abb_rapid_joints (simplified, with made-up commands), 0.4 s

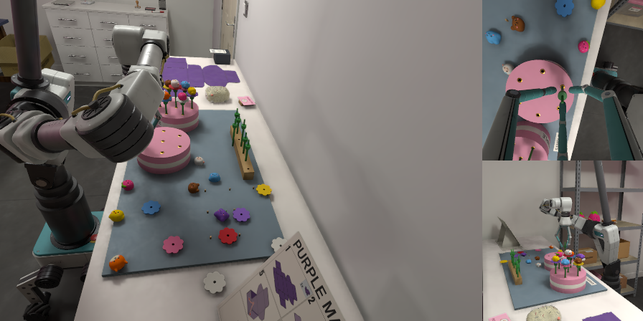R joints 133 37 -86 123 -60 95 108, 363 -58 143, 0 1 -100, -94 34 0, 30, tips 0 -21 199, 19 11 199, -19 11 199. Torso joints 167. Base. Camera 505 -844 652, 20 76 -62, 98 -17 11
MoveAbsJ [132.8,37.3,-86.1,122.5,-59.7,95.0,107.5], v10, fine, tool0;
g_MoveTo 30.3;
Set_thumb [0.0,-21.5,198.6];
Set_index [18.7,11.0,199.2];
Set_middle [-18.6,10.8,199.2];
Set_torso [166.7];
Set_base [0.0,0.0,0.0];

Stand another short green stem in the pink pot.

MoveAbsJ [134.2,36.9,-85.0,120.8,-57.9,96.6,107.0], v20, fine, tool0;
g_MoveTo 31.3;
Set_thumb [0.0,-22.1,199.5];
Set_index [18.7,10.7,199.1];
Set_middle [-18.9,10.8,199.1];
Set_base [-0.1,-0.1,0.0];
